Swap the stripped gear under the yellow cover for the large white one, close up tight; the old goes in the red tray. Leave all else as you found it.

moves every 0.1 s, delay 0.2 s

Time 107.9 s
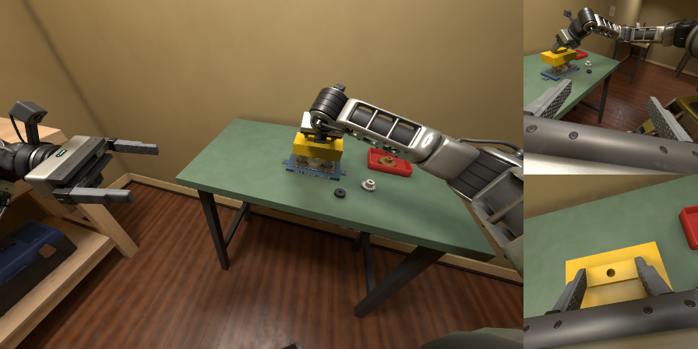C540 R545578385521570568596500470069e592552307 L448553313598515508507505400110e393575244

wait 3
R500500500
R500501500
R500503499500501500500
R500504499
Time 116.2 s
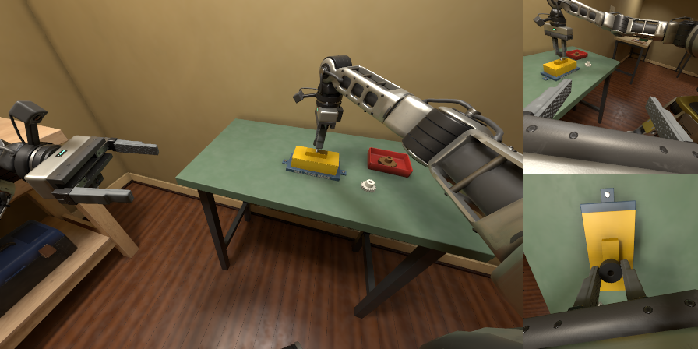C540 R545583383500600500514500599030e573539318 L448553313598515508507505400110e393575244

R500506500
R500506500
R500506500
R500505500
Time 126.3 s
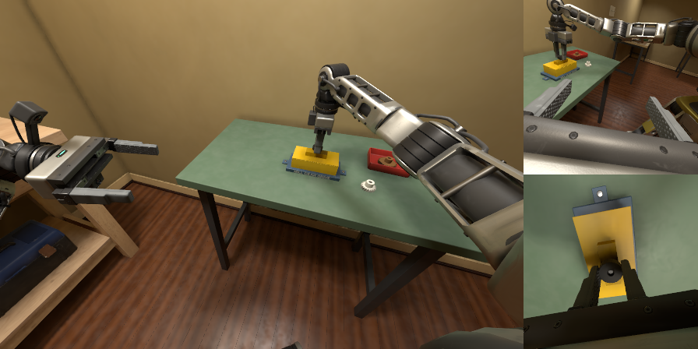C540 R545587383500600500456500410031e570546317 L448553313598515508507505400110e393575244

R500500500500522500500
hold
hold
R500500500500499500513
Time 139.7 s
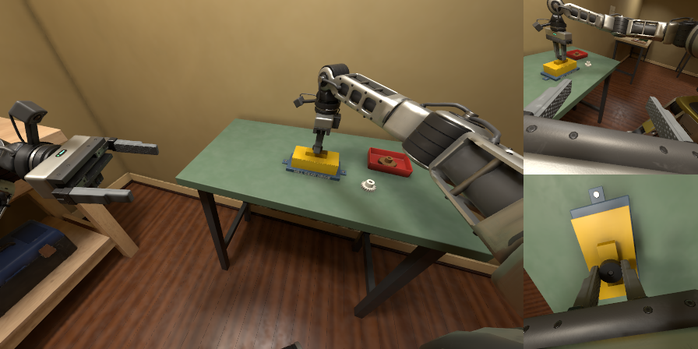C540 R545587383500600500558500582031e573541318 L448553313598515508507505400110e393575244

R500500500500556500500
R500500500500556500500
R500500500500556500500
R500500500500553500500
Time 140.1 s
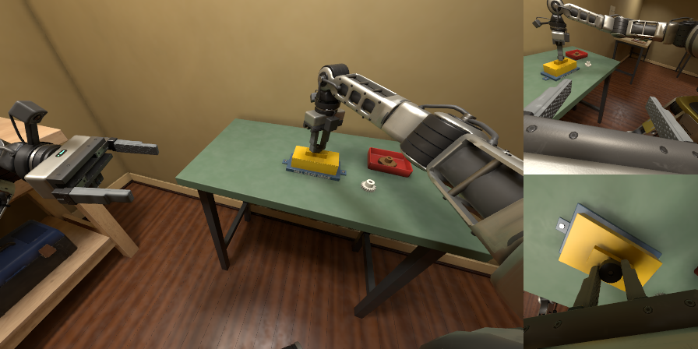C540 R545587384500600500597500523031e573542318 L448553313598515508507505400110e393575244

R500500500500540500500e498506499
R500500500500527500500
R500500500500520500500
R500500500500519500500
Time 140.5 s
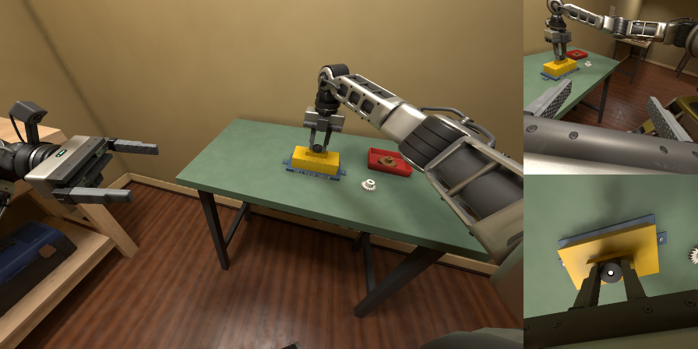C540 R545587384500600500591500458031e572543318 L448553313598515508507505400110e393575244

R500500500500519500500
R500500500500521500500
R500500500500533500500
R500500500500544500500
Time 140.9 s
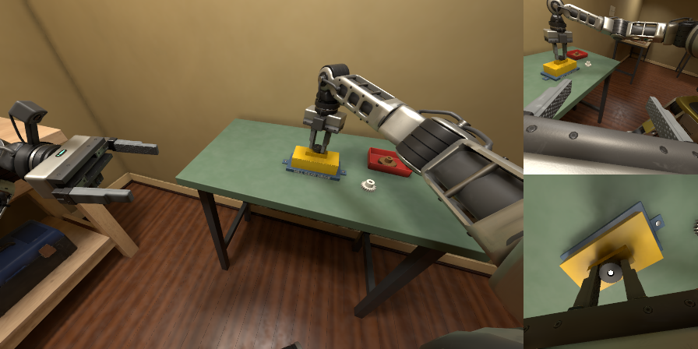C540 R545587384500600500575500434031e572544318 L448553313598515508507505400110e393575244

R500500500500539500500
R500500500500527500500
R500500500500520500500
R500500500500519500500
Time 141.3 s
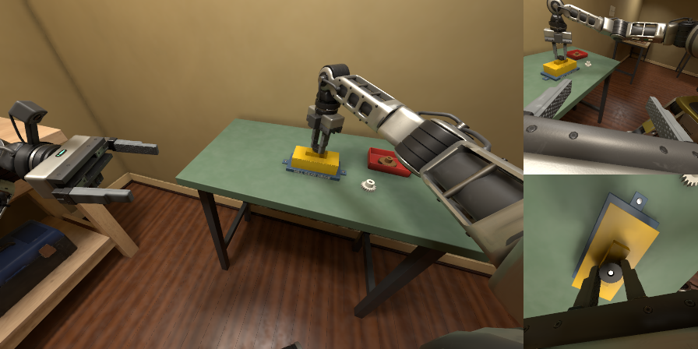C540 R545587383500600500527500404031e571544318 L448553313598515508507505400110e393575244

R500500500500518500500
R500500500500521500500
R500500500500534500500
R500500500500547500500
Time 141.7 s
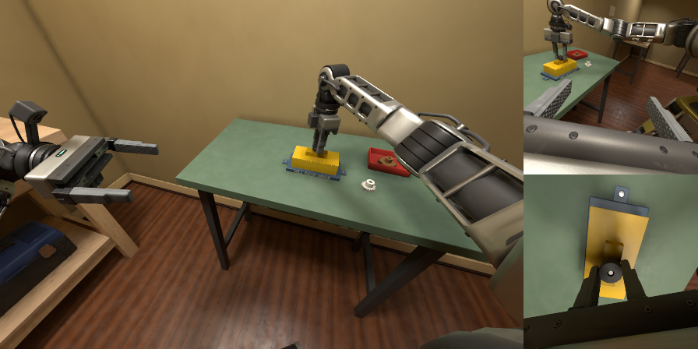C540 R545587383500600500503500400031e571545318 L448553313598515508507505400110e393575244

R500500500500554500500
R500500500500552500500
R500500500500533500500
R500500500500512500500
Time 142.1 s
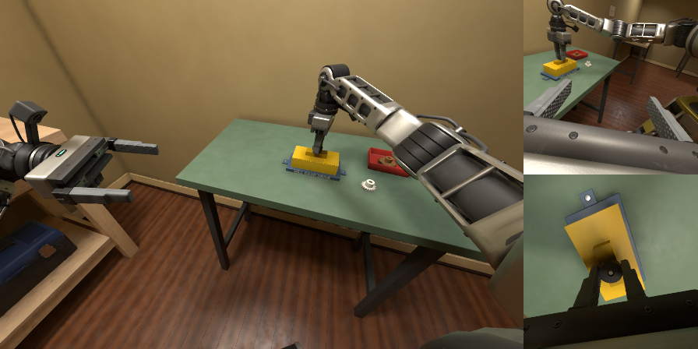C540 R545587383500600500432500427031e571546317 L448553313598515508507505400110e393575244

hold
hold
R500500500500500500514
hold
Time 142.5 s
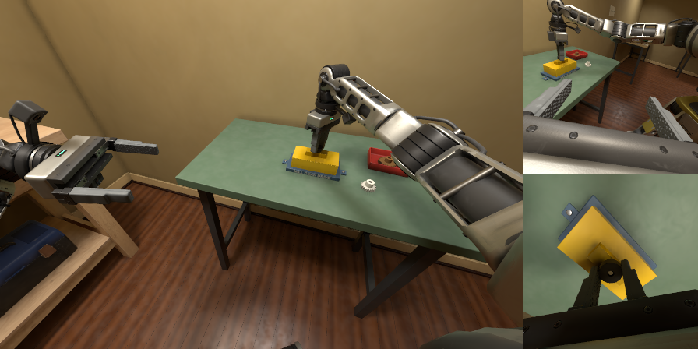C540 R545587383500600500425500434031e571546317 L448553313598515508507505400110e393575244

hold
hold
R500500500500488500500
R500500500500467500500
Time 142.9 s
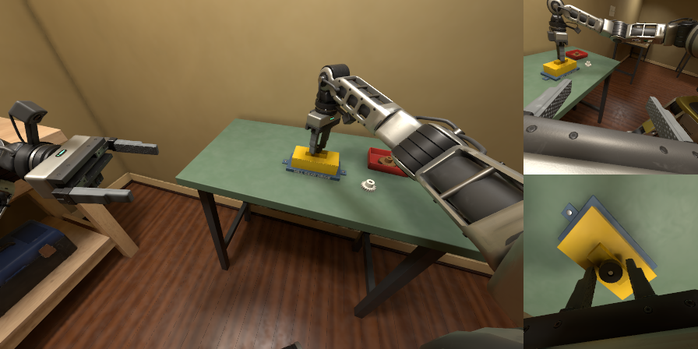C540 R545587383500600500425500434045e571546317 L448553313598515508507505400110e393575244

R500500501500451500500
R500500500500445500500
R500500500500445500500
R500500500500445500500
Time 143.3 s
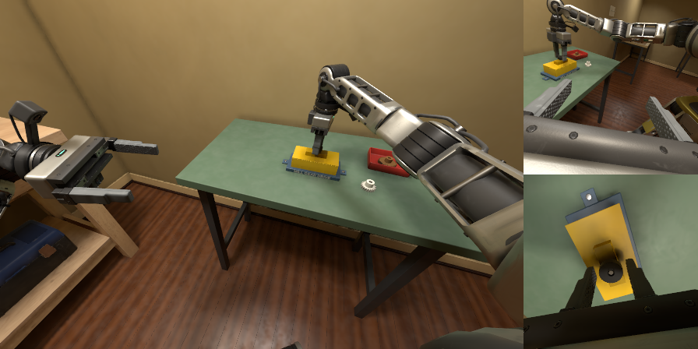C540 R545587384500600500477500403045e571545318 L448553313598515508507505400110e393575244

R500500500500445500500
R500500500501445500500
R500500500501445500500
R500500500500445500500
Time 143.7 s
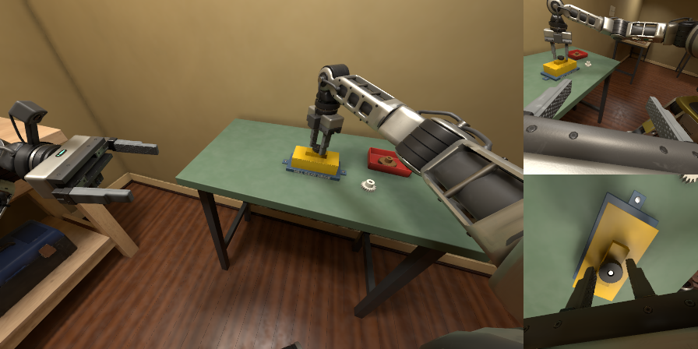C540 R545587383500600500563500422045e572544318 L448553313598515508507505400110e393575244

R500500500500445500500
R500500500500445500500
R500499500500445500500
R500499500500445500500
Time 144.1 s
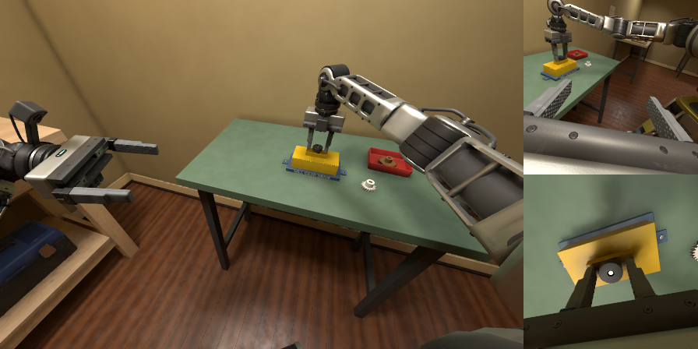C540 R545587383500600500598500482045e573542317 L449553313598515508507505400110e393575244

R500500500500445500500
R500501500500445500500
R500500500500445500500
R500500500500445500500
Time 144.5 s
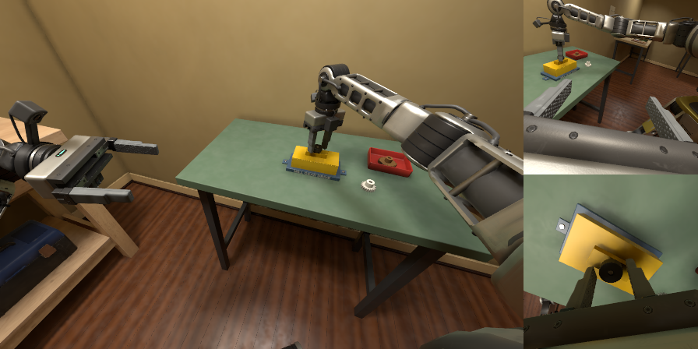C540 R545587383500600500581500559045e573541318 L448553313598515508507505400110e393575244

R500500500500445500500
R500500500500445500500
R501500500500445500500
R501500500500444500500
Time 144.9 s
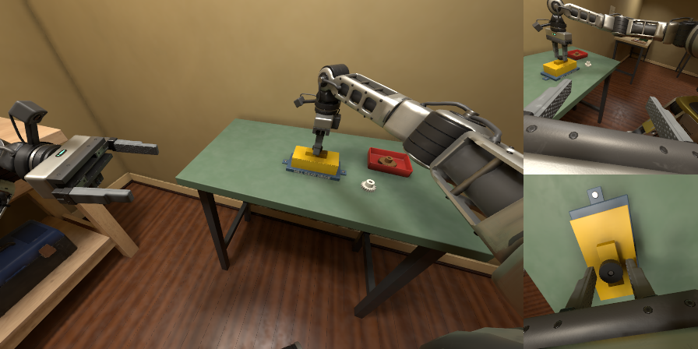C540 R545587383500600500513500599045e573540318 L448553313598515508507505400110e393575244

R500500500500444500500
R500500500500445500500
R500500500500445500500
R500499500500445500500
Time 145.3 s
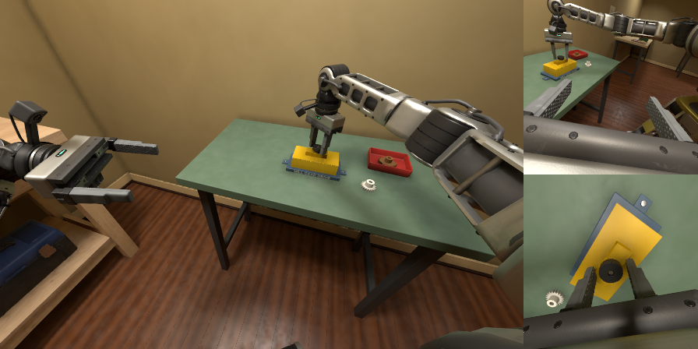C540 R545587383500600500429500570045e574539318 L448553313598515508507505400110e393575244

R500500500500457500500
R500500500500479500500
hold
hold
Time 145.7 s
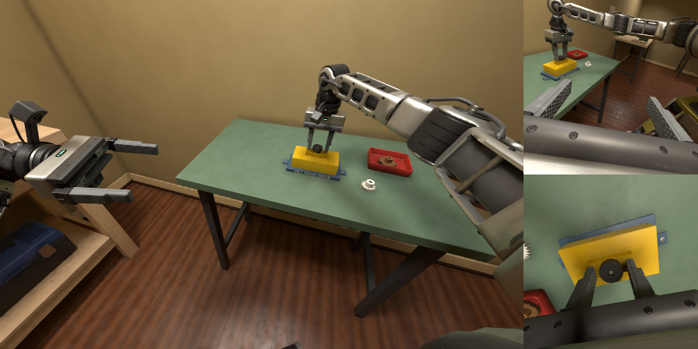C540 R545587383500600500404500528045e574538318 L449553313598515508507505400110e393575244

R499500500500500500500
R499500500500500500460
R500500500500500500460
R500500500500500500460
R500500500500500500490
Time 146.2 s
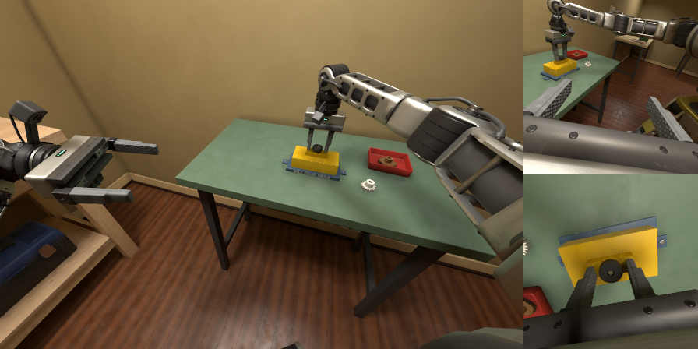C540 R545587383500600500404500528030e574538318 L448553313598515508507505400110e393575244

R500500500500512500490
R500500500500532500490e498506500
R500500500500546500500
R500500500500551500500
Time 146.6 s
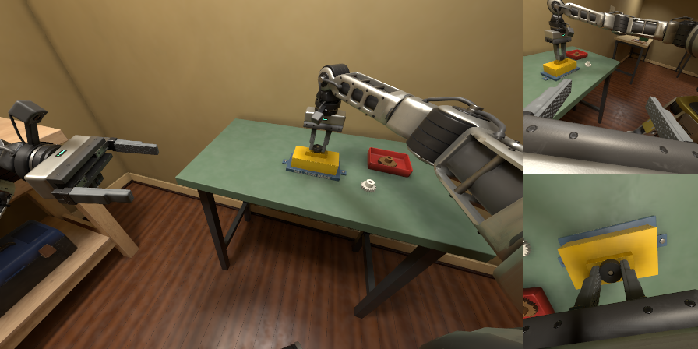C540 R545587383500600500408500540029e574539318 L448553313598515508507505400110e393575244

R500500500500552500500
R500500500500552500500
R500500500500552500500
R500500500500552500500
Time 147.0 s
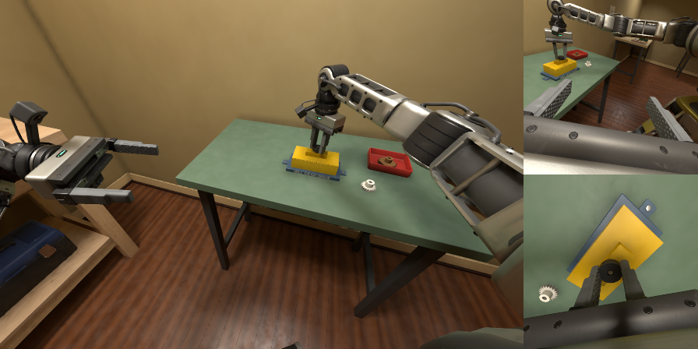C540 R545587383500600500469500595029e573541318 L448553313598515508507505400110e393575244

R500500500500552500500
R500500500500552500500
R500500500500552500500
R500500500500552500500
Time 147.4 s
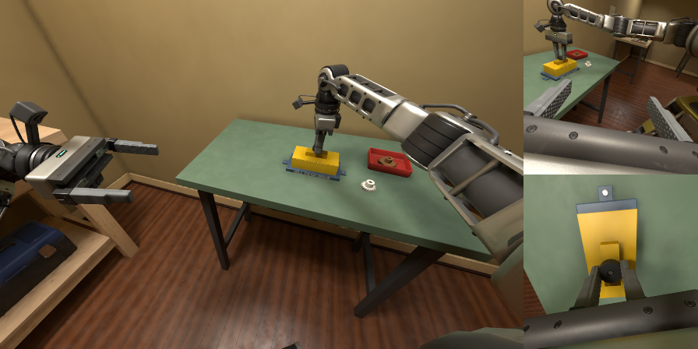C540 R545587383500600500544500590029e573541318 L448553313598515508507505400110e393575244

R500500500500552500500
R500500500500552500500
R500500500500552500500
R500500500500552500500
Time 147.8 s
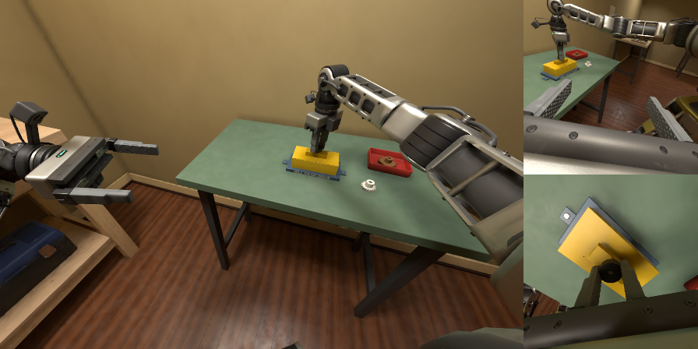C540 R545587383500600500590500543029e573542318 L448553313598515508507505400110e393575244

R500500500500544500500
R500500500500530500500
R500500500500521500500
R500500500500518500500
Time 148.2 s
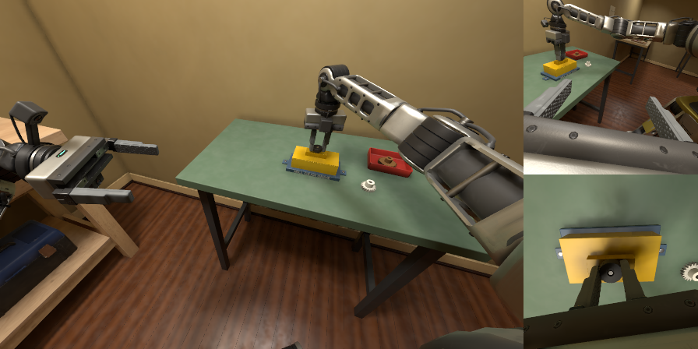C540 R545587383500600500597500477029e572543318 L448553313598515508507505400110e393575244

R500500500500517500500
R500500500500517500500
R500500500500525500500
R500500500500538500500
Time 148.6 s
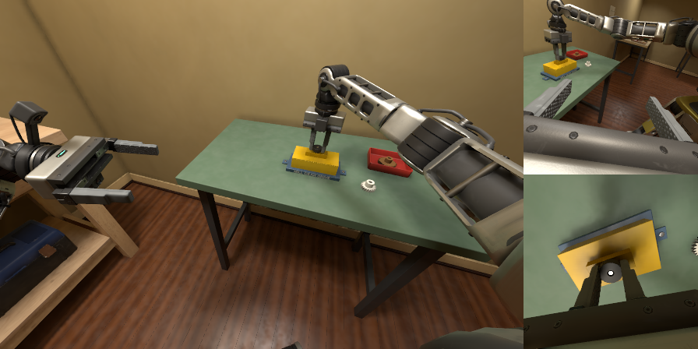C540 R545587383500600500588500452029e572543318 L448553313598515508507505400110e393575244

R500500500500541500500
R500500500500533500500
R500500500500525500500
R500500500500523500500
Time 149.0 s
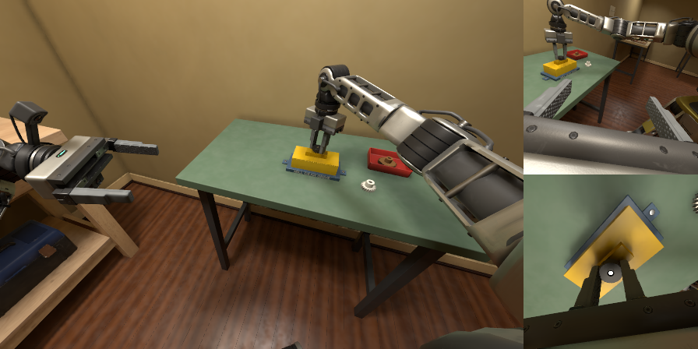C540 R545587383500600500550500413029e572544318 L448553313598515508507505400110e393575244

R500500500500523500500
R500500500500524500500
R500500500500519500500
R500500500500511500500
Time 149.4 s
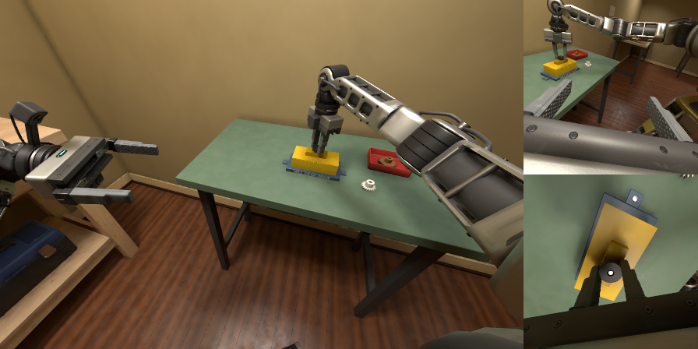C540 R545587383500600500521500402029e572544317 L448553313598515508507505400110e393575244

hold
hold
R501500500500503500540
R501500500500503500540
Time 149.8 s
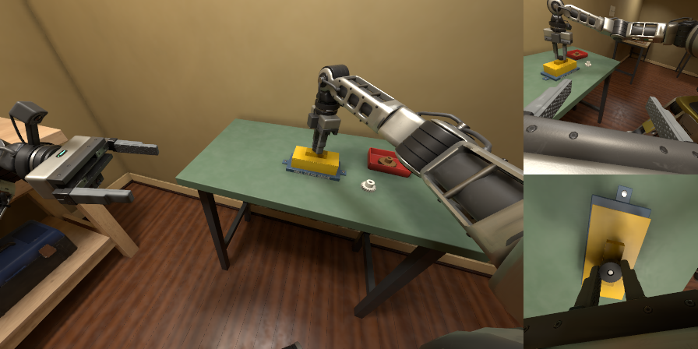C540 R545587383500600500514500401029e572544317 L448553313598515508507505400110e393575244

R500500500500502500533
hold
R500498500
R500488500501499500500
